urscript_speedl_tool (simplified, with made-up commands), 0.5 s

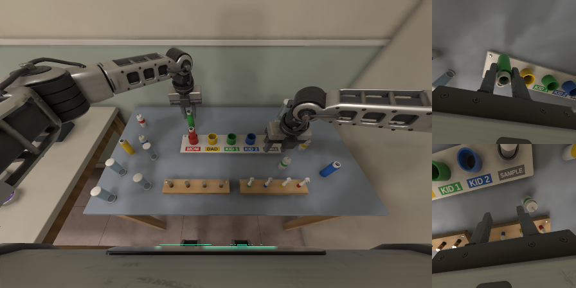R 208 421 281, -1 100 9, 100 1 0, 47. L -107 410 438, 0 100 1, 100 0 7, 27. Base. Head 0 54. Camera 537, 0 81 58, 100 0 0

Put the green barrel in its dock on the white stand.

right: speedl(in_tool([-0.041, 0.224, -0.015, -0.01, -0.07, 0.00]), a=5)
right: rq_move(145)
left: speedl(in_tool([-0.049, 0.171, -0.015, 0.00, -0.01, 0.06]), a=5)
left: rq_move(211)
set_base([0.000, 0.000, 0.000])
set_head([0.00, 0.00])
